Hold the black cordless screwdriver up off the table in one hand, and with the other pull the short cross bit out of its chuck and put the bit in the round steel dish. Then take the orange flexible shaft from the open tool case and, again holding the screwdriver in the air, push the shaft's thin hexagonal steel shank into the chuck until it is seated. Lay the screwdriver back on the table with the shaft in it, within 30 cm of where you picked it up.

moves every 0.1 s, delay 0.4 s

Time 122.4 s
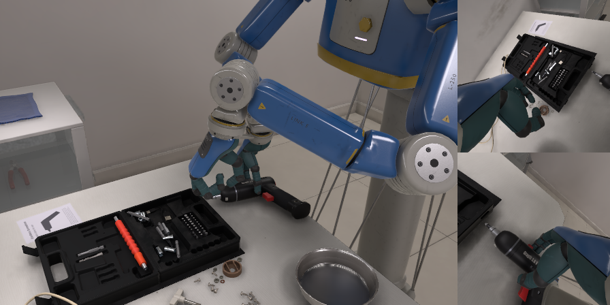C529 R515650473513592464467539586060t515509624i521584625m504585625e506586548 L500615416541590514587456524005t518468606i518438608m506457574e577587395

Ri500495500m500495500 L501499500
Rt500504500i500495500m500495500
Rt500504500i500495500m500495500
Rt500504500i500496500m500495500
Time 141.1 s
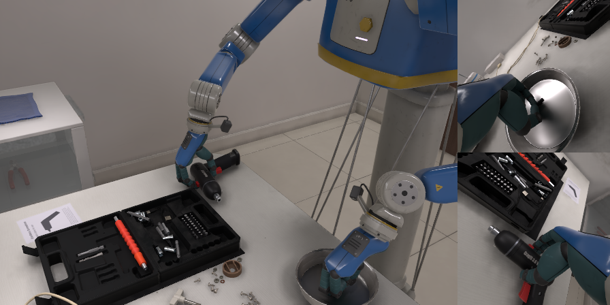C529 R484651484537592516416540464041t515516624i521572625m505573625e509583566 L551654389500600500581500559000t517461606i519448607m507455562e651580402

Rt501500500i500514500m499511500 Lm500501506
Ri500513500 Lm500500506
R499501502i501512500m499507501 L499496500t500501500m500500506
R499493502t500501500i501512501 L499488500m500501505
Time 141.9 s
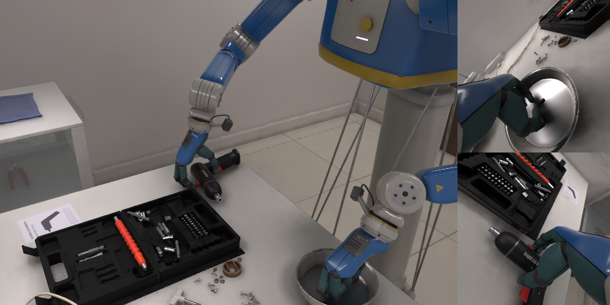C529 R484650484536592515415539464061t515510625i521584625m504587624e509583566 L551653389500600500581500559007t518469606i518437607m507456571e651579401

R501475501m500496500 L501475501
R501488501m500498500 L500487500
hold
hold
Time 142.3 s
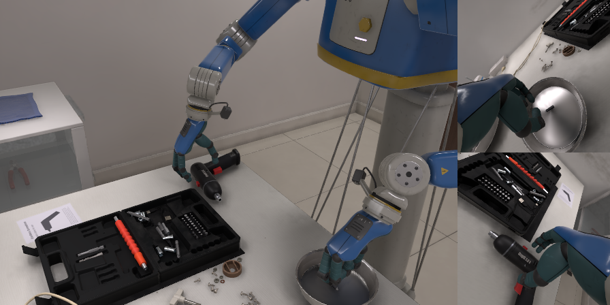C529 R484638484537592515415540464062t515510624i522589625m504586626e505579568 L551640389500600500581500559007t518469606i518437607m506457574e653574397

hold
L501499501
hold
hold
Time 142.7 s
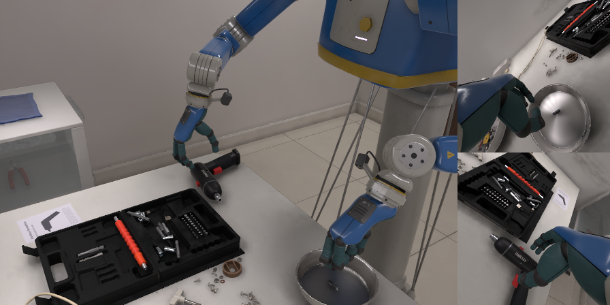C529 R484634484537592516416540465058t515510625i522584626m504583626e505578568 L551636389500600500581500559007t518469606i518437607m506457574e654573397

R500499501
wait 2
R500499501 Lt500501502i499499503m500500501
Lt500506508i499490511m499499509
Lt501521517i498475517m498487534
Lt498535516i502465513m497456548
Lt500531509i502470504m498443538
Lt497521499i504487499m500459516
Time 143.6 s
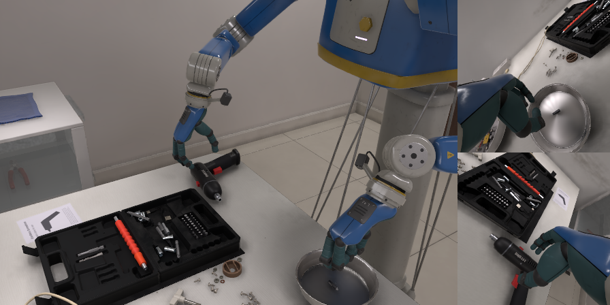C529 R483634484537592516416540465058t515510625i522584626m504583626e505578568 L551636389500600500581500559008t518470607i517436610m506457575e654573397

Lt498510498i503495499m501477501
Lm501489498
Lm500493499
Lt500501500
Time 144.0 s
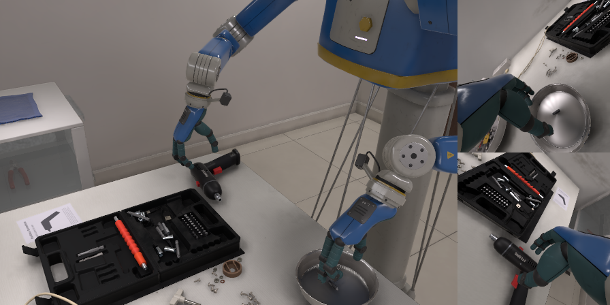C529 R483634484537592516416540465058t515510625i522584626m504583626e505578568 L551636389500600500581500559086t517505625i518397625m503409626e654573397

hold
hold
R497498495498500500500t500511500i500488500m500488500 L493498502499502501500
R492497487495500500500 L484498504499504501500e486505491
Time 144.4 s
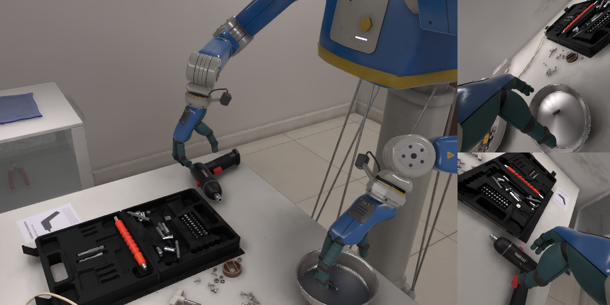C529 R483634484537592516416540465058t515510625i522584626m504583626e505578568 L551636389500600500581500559096t515512623i521396625m504394625e654573397

R485495475490499500500t500510500i500488500m500489500 L470497506500507502500e475510485
R479493466486498500500t500503500 L459496507500511502500e466512483
R475493460484498500500t500503500 L450495508499513503500e459514483
R473492456483499501500t500501499i499498499m500498499 L447495509499514503500
R473493455482499501500t501509498i499494499m500497499 L446495510499514503500
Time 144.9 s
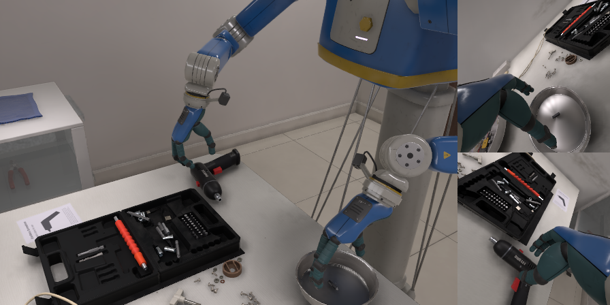C529 R481633481537592512416539463039t515519625i522573626m504573626e504578566 L547636390499600499583501556096t515512623i521396625m504394625e649575394

R474492456482499501500t500502500i500501500m500501500 L447495510500514504500
R474492456482499500500m500501500 L447495511500514504500
R473493456482499500500 L447495510499514504500
R473493456482498501500i500501500 L447494510499514504500
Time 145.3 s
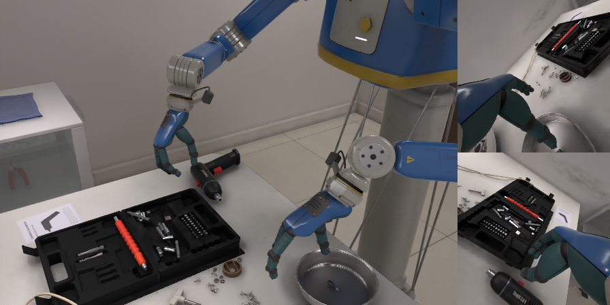C529 R471631463537593492417529453030t515523624i521568625m504569625e502580557 L527635393496600499592504540096t515512623i521396625m504394625e631581387

R473493457482498501500 L447495510499514503500
R474493457482499501500 L446494510500515503500
R477494461484499501500 L447495510500515504500
R483495470488500501500 L447495509499514504500
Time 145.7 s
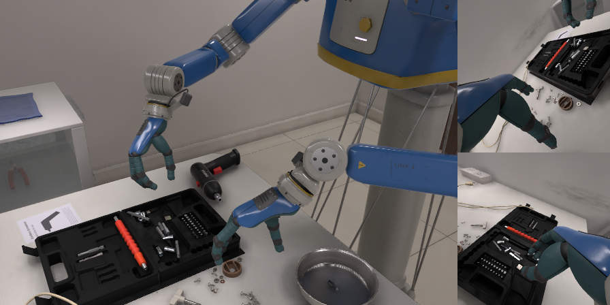C529 R460628444538588471418517446030t515525624i521569625m504569625e500581545 L504633397491600499597509521096t515512623i521396625m504394625e612583383

R489496481492500500500 L447495509499513504500
R494498491495500500500 L447497508499511503500
L448502506500509502500
L450508503500506502500
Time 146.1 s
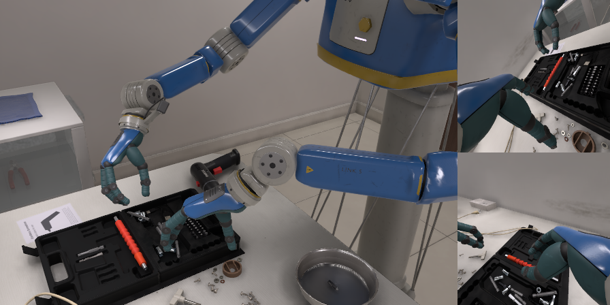C529 R450626426538579453419504441030t515524624i521569625m504569625e499579531 L482632401486599501599514501096t515512623i521396625m504394625e591580381

L455510499
L466510498
L478507499
L491503500
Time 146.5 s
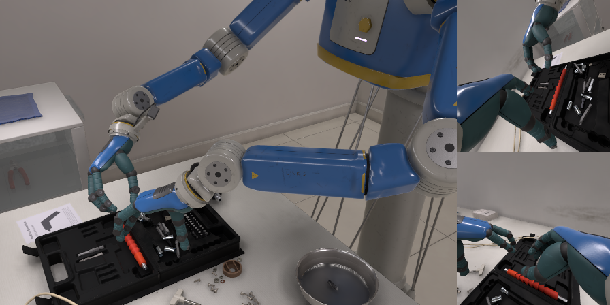C529 R447626422538576448419500441030t515524624i521569625m504569625e499578527 L460633403484599503598517486096t515512623i521396625m504394625e570575385

L498499500
hold
hold
R501498501
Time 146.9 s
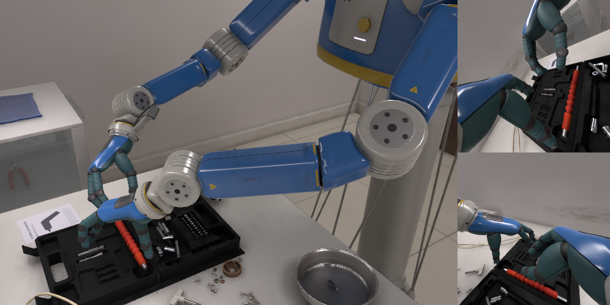C529 R447626423538576448419500441030t515524624i521569625m504569625e499578527 L447637402483598503597517485096t515512623i521396625m504394625e559573391

hold
hold
L502498501
hold
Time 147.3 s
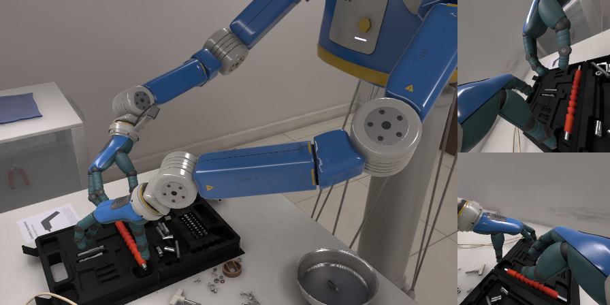C529 R447626423538576448419500441030t515524624i521569625m504569625e499578528 L447637402483598503597518485096t515512623i521396625m504394625e559573391

hold
L501499501
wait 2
L501503501
L501509501
L500516501
L500520502
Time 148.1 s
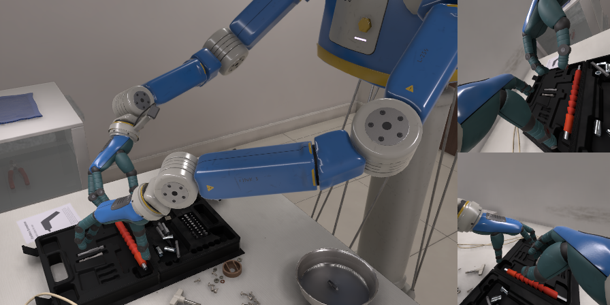C529 R447626423538576448419500441030t515524624i521569625m504569625e499578528 L447637402483598503597518485096t515512623i521396625m504394625e559573391

L500519503
L500514503
L499507504
L498502505
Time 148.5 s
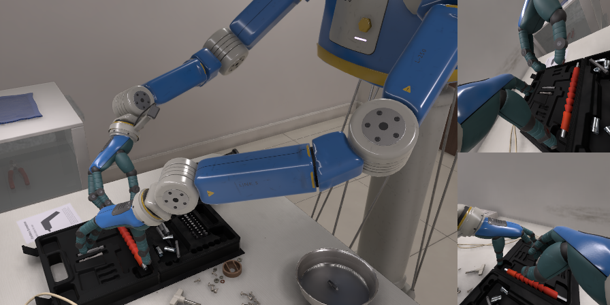C529 R447626423538576448419500441030t515524624i521569625m504569625e499578528 L447642402483598503597518485096t515512623i521396625m504394625e557575394

L498500507
L498498507
L498495506t502498501
L499491504t502498501
